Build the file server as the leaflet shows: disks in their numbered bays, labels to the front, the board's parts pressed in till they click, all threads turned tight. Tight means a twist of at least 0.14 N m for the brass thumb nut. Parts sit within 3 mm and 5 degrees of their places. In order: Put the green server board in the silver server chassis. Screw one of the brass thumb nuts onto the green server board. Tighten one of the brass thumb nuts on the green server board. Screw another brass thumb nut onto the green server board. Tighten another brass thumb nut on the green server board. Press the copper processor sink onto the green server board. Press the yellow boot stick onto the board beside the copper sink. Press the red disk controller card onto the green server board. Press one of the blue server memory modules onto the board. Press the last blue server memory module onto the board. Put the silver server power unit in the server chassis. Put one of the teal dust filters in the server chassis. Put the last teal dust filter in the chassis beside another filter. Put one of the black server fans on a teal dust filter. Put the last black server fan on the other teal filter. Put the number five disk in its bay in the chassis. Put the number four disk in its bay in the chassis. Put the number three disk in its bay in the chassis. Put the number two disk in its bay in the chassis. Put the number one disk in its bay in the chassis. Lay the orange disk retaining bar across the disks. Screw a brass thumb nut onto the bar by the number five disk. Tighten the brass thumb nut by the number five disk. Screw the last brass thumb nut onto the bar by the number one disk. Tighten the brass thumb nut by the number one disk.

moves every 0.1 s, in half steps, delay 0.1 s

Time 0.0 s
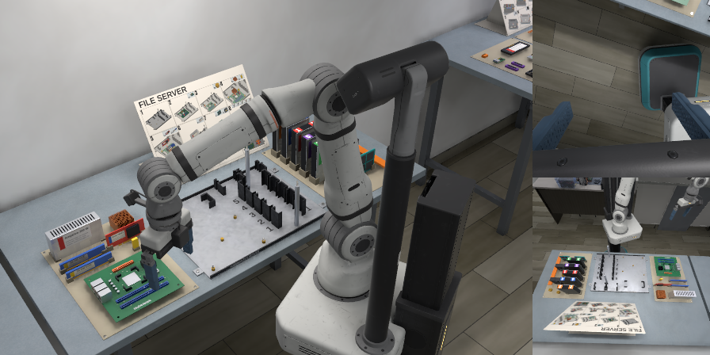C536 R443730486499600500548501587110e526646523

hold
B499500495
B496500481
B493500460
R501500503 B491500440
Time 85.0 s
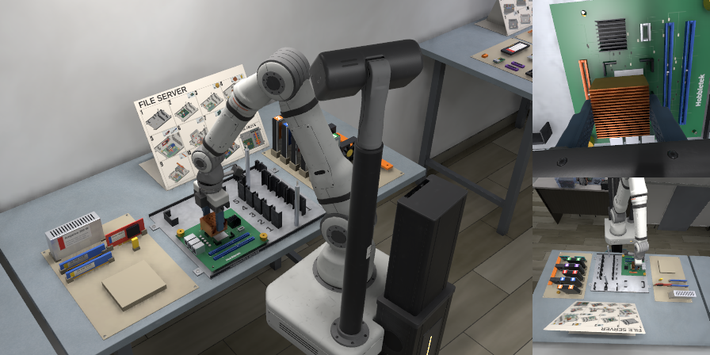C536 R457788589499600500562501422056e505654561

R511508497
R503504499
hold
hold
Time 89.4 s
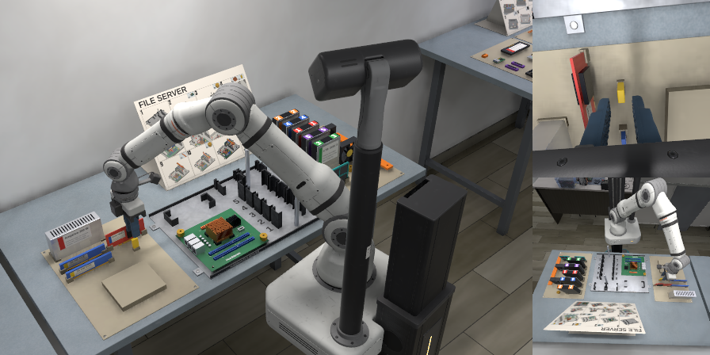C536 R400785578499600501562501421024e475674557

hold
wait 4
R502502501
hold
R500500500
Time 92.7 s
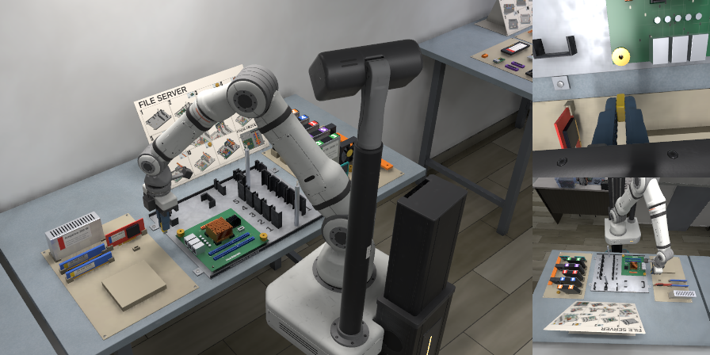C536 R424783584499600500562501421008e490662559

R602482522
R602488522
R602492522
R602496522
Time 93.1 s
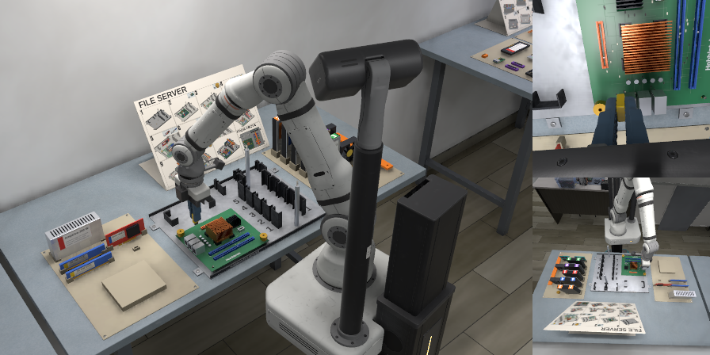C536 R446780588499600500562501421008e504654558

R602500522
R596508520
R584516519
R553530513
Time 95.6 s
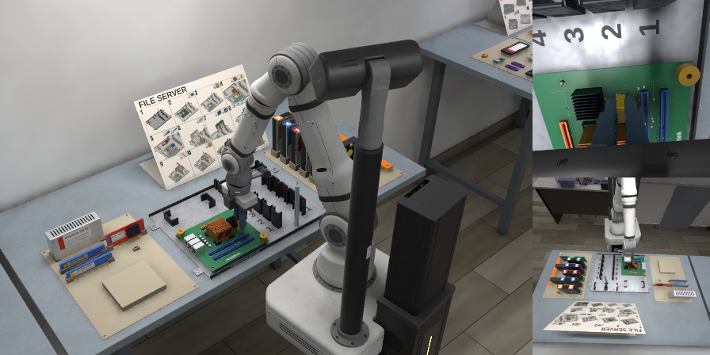C536 R475792594500600501562501421008e511653565

hold
R500500500500500500510
hold
hold
hold
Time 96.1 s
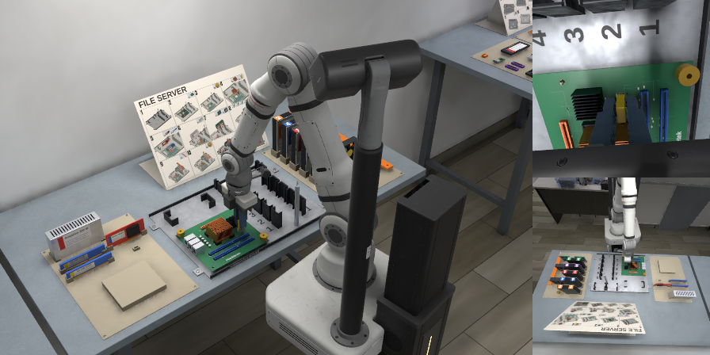C536 R475792594500600501562501421016e511653565

hold
hold
R500488500
R500468500
R484454497
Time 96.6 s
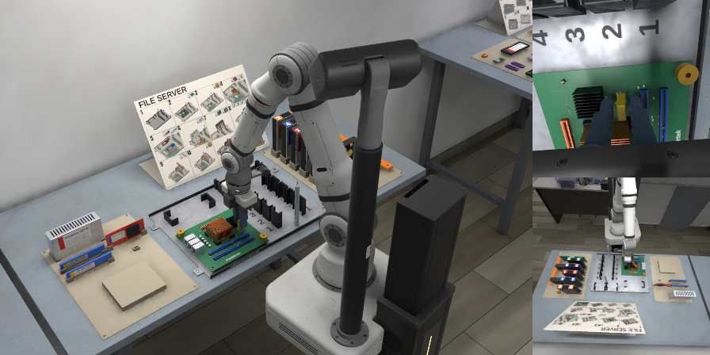C536 R475791594500600501562501421018e512653564

R451454495
R421468491
R403486488
R397496488500500500503
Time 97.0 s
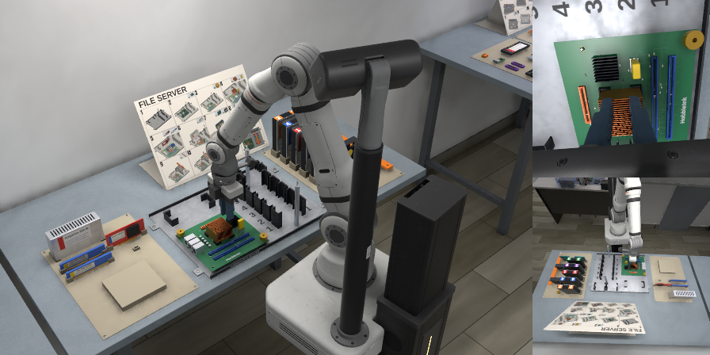C536 R463782593500600501562501421018e513651560

R393500487
R393500487
R395498487
R395498487
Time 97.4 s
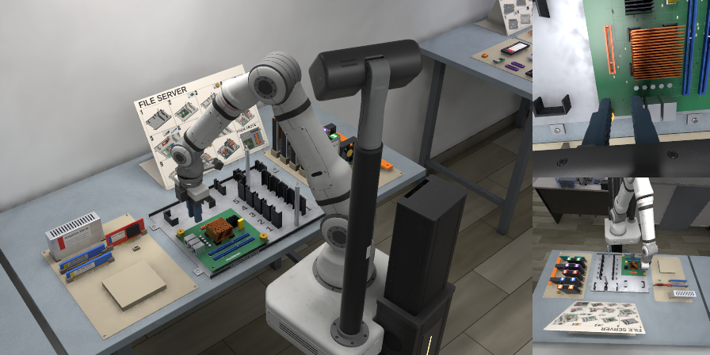C536 R440782590500600501562501421021e500657560

R393498487
R393500487
R395500487
R397498488499500502500
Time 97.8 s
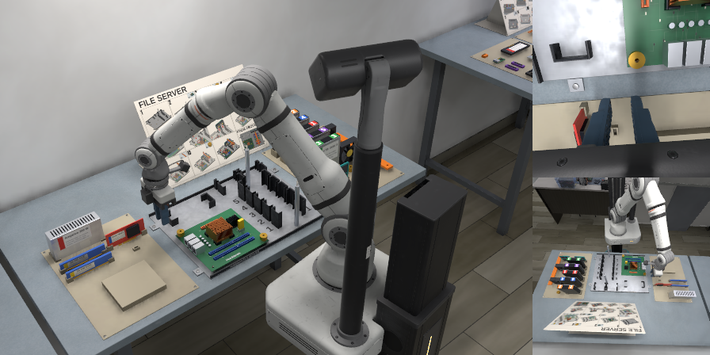C536 R417782588500600501562500421021e487665561

R397498488
R407498489
R425500491
R447498494
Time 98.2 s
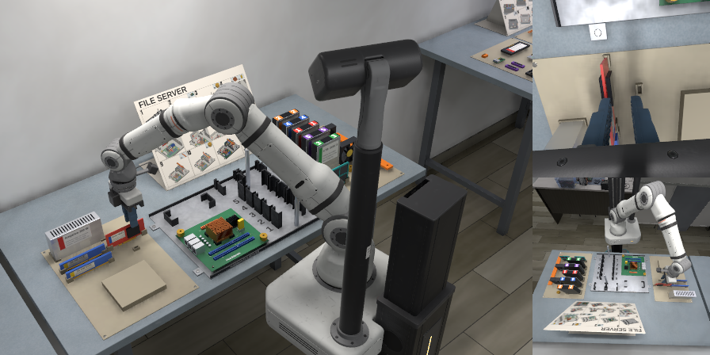C536 R396782586500600500562500421021e474675560

R468498496
R484500497
R494500498
hold
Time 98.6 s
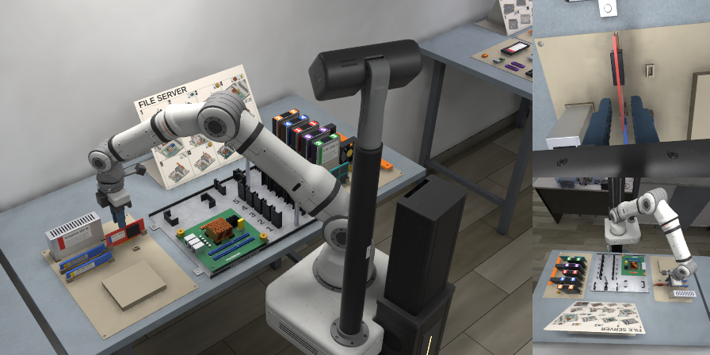C536 R390782585500600500562501421021e470681560

hold
R499518502
R499538502
R499546502
R500538500
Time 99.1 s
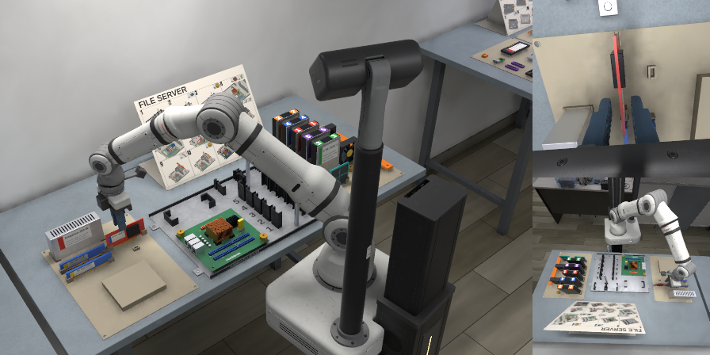C536 R389786585499600500562501421021e468683561

R503524499
R502512501
R500504500
hold
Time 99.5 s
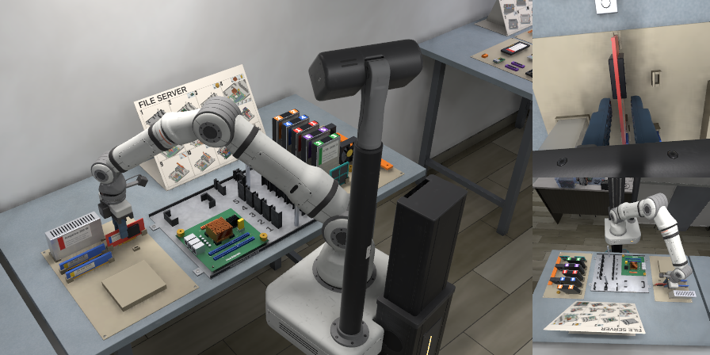C536 R390791585499600500562501421021e467685561

R500498500500500500493
R500498500
R500498500500500500493
R500500500500500500495
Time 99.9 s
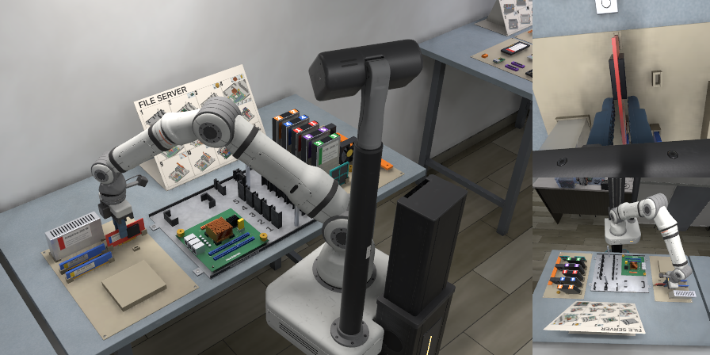C536 R390791585499600500562501421014e466685561

R500500500500500500496
R500500500500500500497
hold
R500500500500500500497
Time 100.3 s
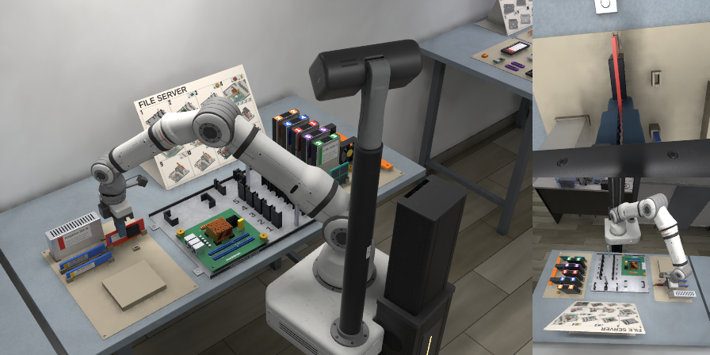C536 R390792585500600500562500421003e466685561

hold
hold
hold
hold
R499476502
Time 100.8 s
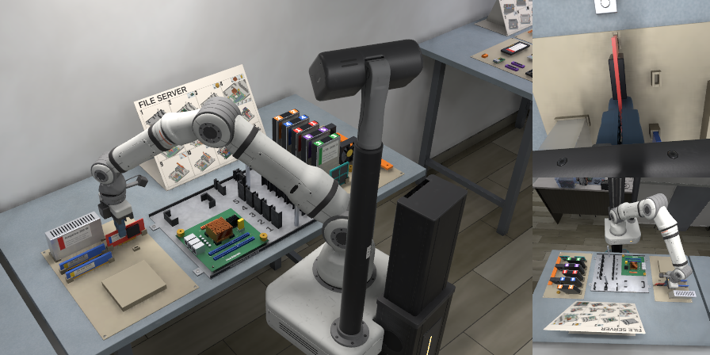C536 R390792585500600500562500421002e466685561

R504450501
R527438507
R558446514
R586466521
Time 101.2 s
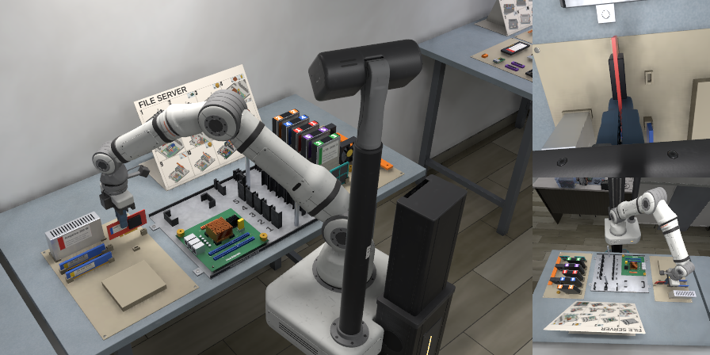C536 R393782586499600500562501421002e470680561

R603490527
R611502527
R611504527
R611502527
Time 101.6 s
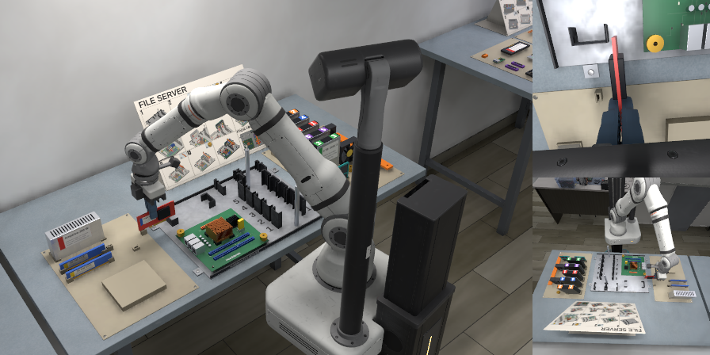C536 R415780591499600500562501421002e484668562

R609504527
R609504527
R603504525
R582512518
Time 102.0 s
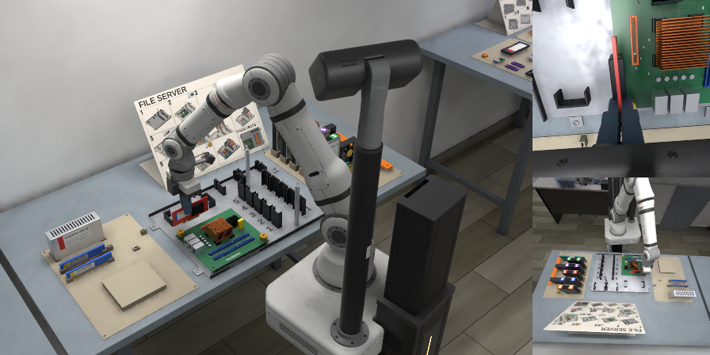C536 R439781597499600500562501421002e497659563

R555520511
R527520507
R510516503
hold
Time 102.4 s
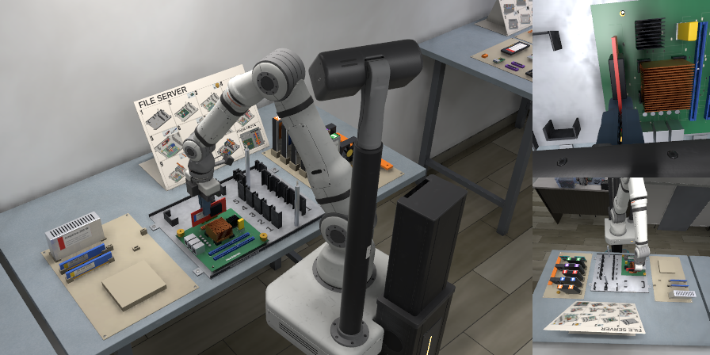C536 R449785599500600500562501421002e502657565

R498502499
hold
hold
R500504500
R500510500
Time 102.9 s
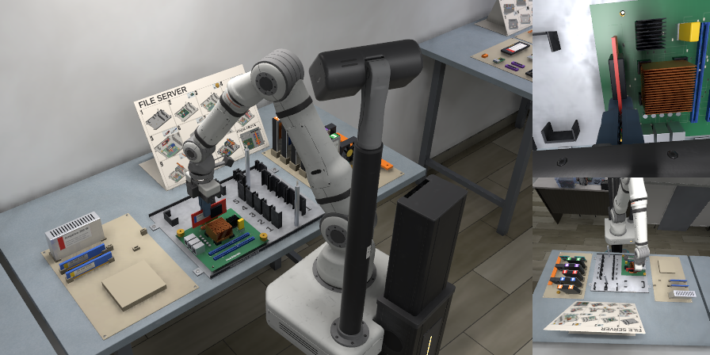C536 R449785599500600500562500421002e502657565

R500514500
R500516500
R500518500
R500524500
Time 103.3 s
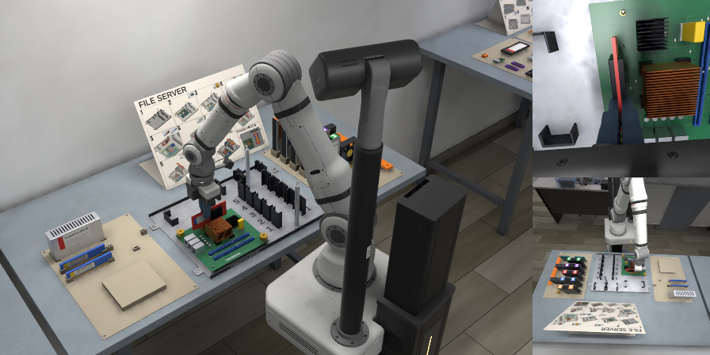C536 R449788599500600501562501421002e500658566

R500528500
R500530500
R500532500
R500530500
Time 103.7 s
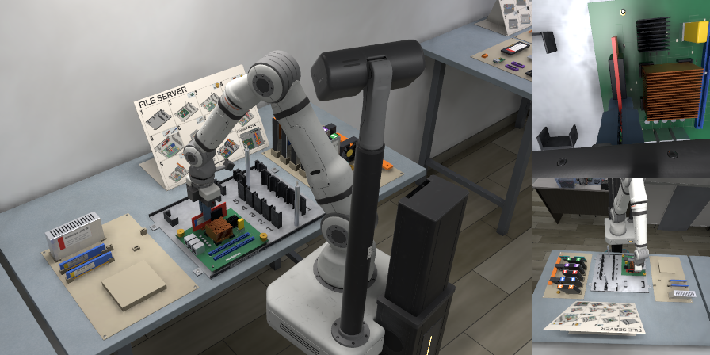C536 R449789599499600501562501421002e499659567

R500518500
R500508500
R500506500
hold
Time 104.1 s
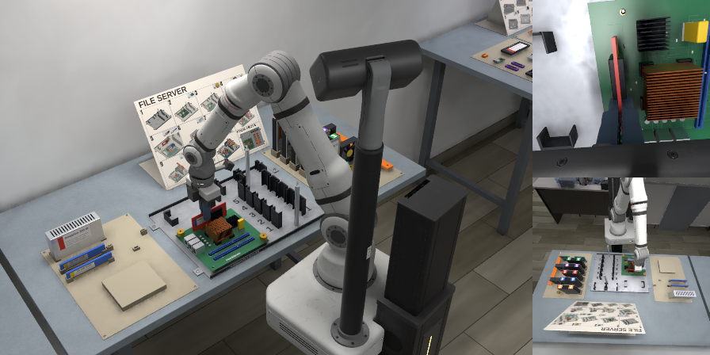C536 R449789599500600501562501421002e500659566

hold
R500500500
hold
hold
hold
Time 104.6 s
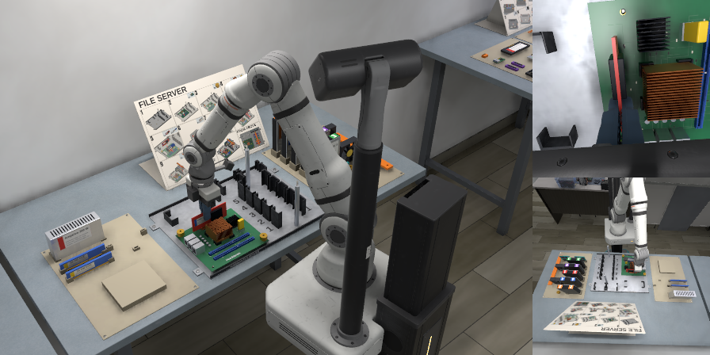C536 R449789599500600500562500421002e500659566

R500500500500500500510
hold
hold
hold
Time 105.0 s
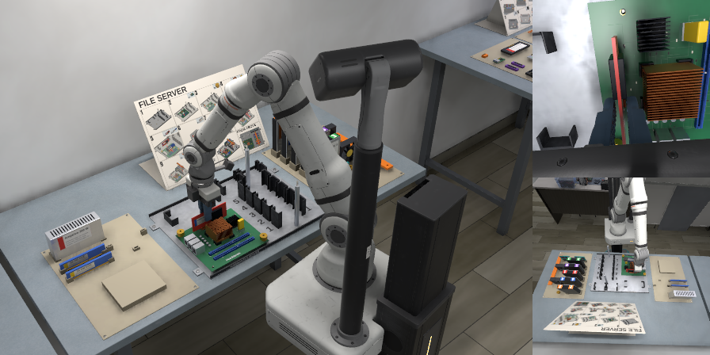C536 R449789599500600500562500421012e500659566

R500492500
R500472500
R489458494
R459456483
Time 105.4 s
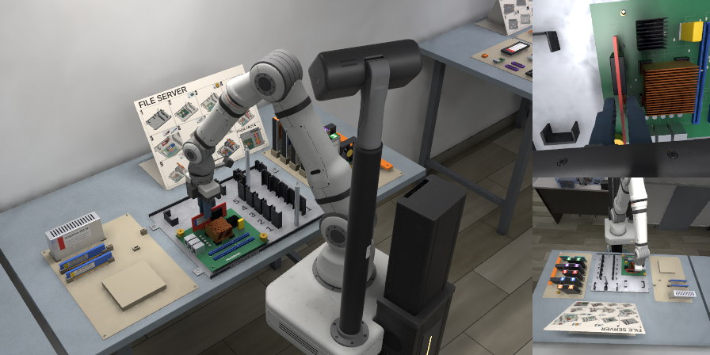C536 R449785599500600500562501421012e501658566

R429468471
R407490464
R400506459500500500508
R396512458
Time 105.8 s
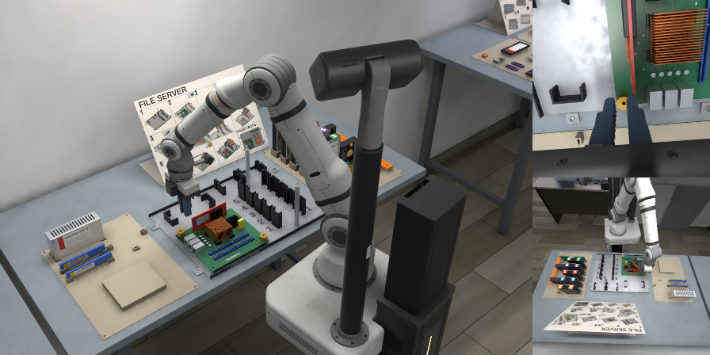C536 R433780593500600501562500421012e497659562

R396512456
R396512456
R396512458
R396512458
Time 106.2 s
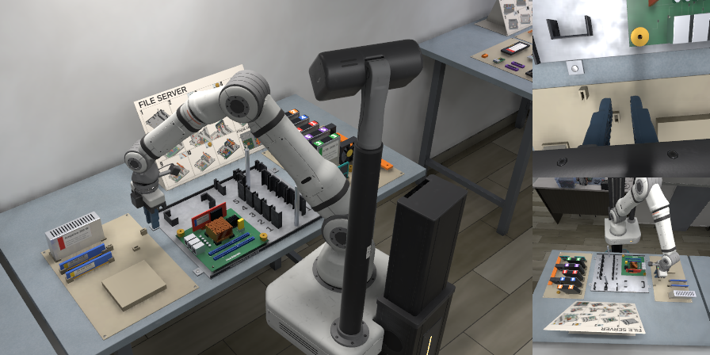C536 R410783584500600501562500421020e483667559

R398512459
R398512459
R398512459
R398512459
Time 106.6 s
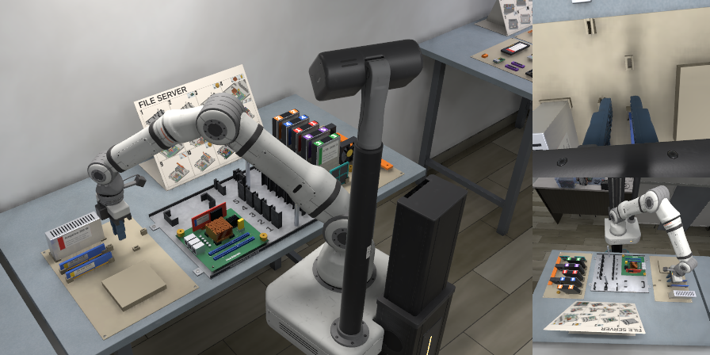C536 R388785575500600500562500421020e469680556

R403510461499500502500
R420508468
R442506477
R465504485
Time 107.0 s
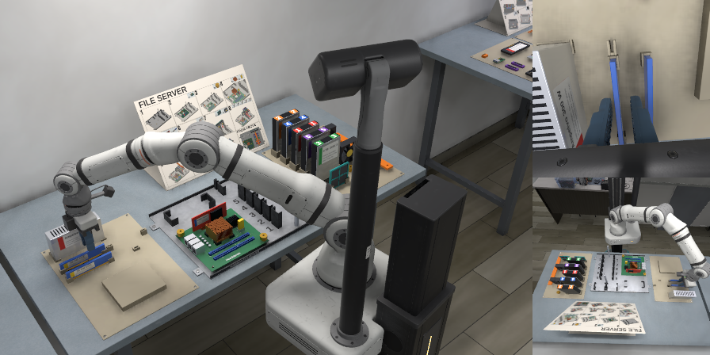C536 R369787567500600500562500421020e457697553

R482502492
R492500498
R498498499
hold
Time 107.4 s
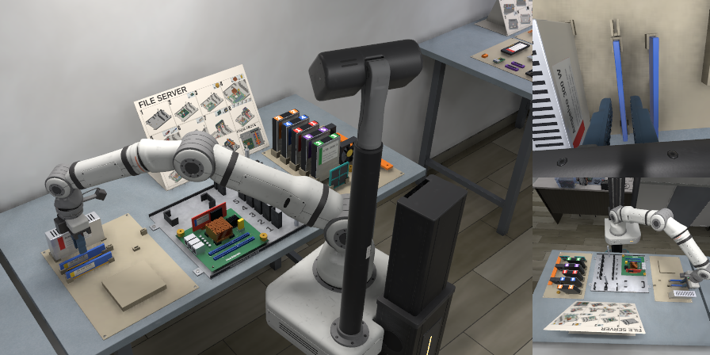C536 R365788566499600500562500421020e454703552

hold
R502518501
R502536501
R500542500
R500534500
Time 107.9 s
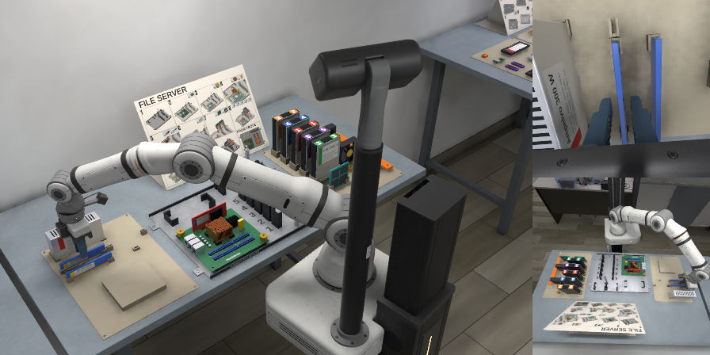C536 R366793566500600500562500421020e453704552

R500520500
R500510500
R500504500
hold
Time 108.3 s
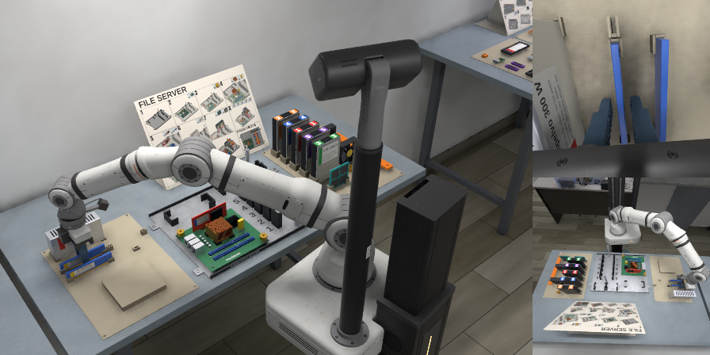C536 R365797566499600500562500421020e452706552

hold
R500498500500500500493
hold
hold
R500500500500500500495
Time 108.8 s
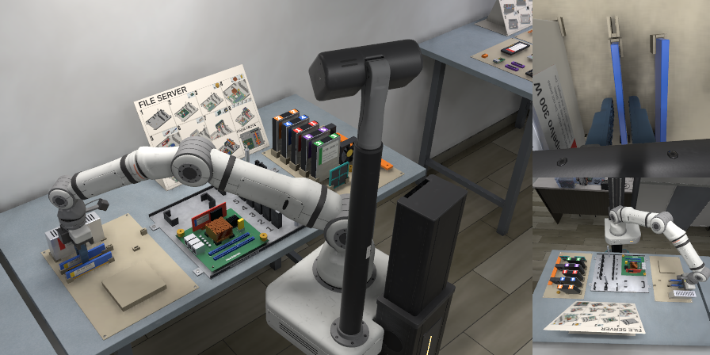C536 R365797566499600500562500421013e452706552

hold
R500500500500500500497
hold
hold
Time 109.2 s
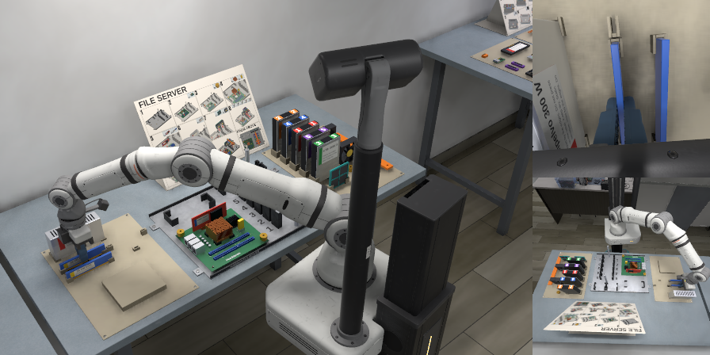C536 R365797566499600500562500421005e452706552

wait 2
R502476501
R508454501
R534446505
R567454509
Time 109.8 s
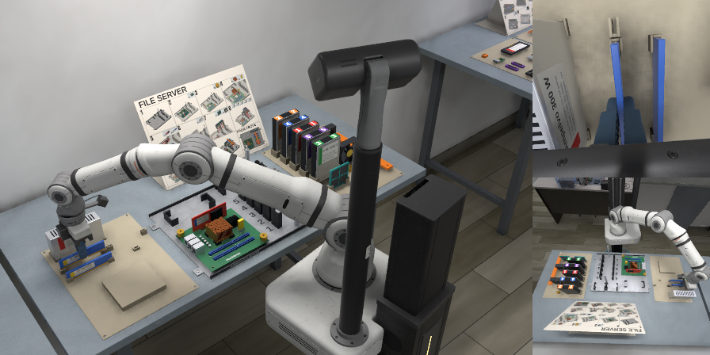C536 R366792566499600500562500421005e454703552

R593466513
R605480513
R609490514
R608492516
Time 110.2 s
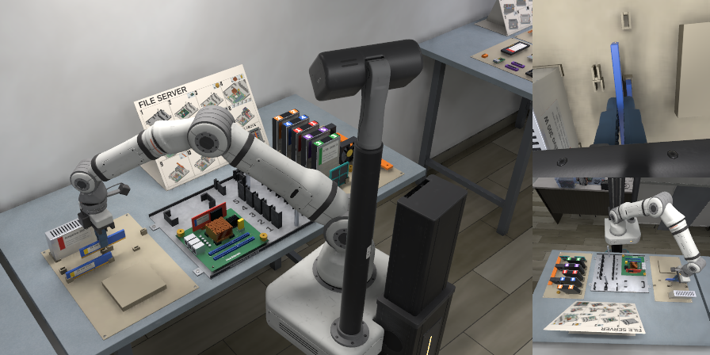C536 R384785568499600500562501421005e466683552

R608490516
R608490516
R608492516
R609492514
